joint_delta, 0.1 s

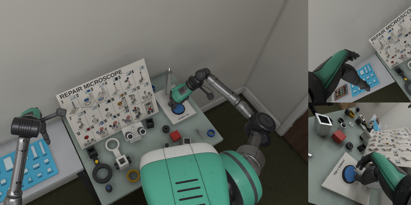R joints 62 61 -45 87 105 -79 -79, 539 -293 62, 17 0 -99, -3 100 0, 21, tips 15 29 125, 24 64 126, 6 65 125, -10 40 66, -21 39 59. L joints 103 61 -53 101 75 -98 33, 541 296 341, 0 0 -100, -100 0 0, 96, tips 15 12 123, 21 -106 124, 4 -106 125, -13 -107 122, -28 -104 102. Torso joints 179. Base. Camera -45 184 1229, 47 -27 -84, -48 -88 2

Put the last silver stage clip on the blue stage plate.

R423602534605562530471501t500500500i500499500m500500500r500500500l500500500 B500500500
